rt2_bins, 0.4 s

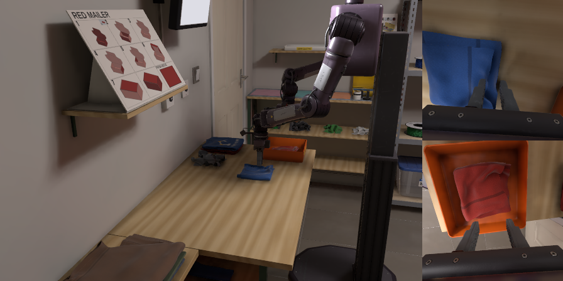R 345 -270 916, 9 0 -100, 100 0 9, 48. L 422 7 813, 0 12 -99, 3 -99 -12, 25. Base. Camera 79 1729 1512, 31 -90 -32, -95 -32 -2

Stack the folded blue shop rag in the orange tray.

0 128 128 128 128 128 128 143 128 116 139 106 128 128 185 128 128 128
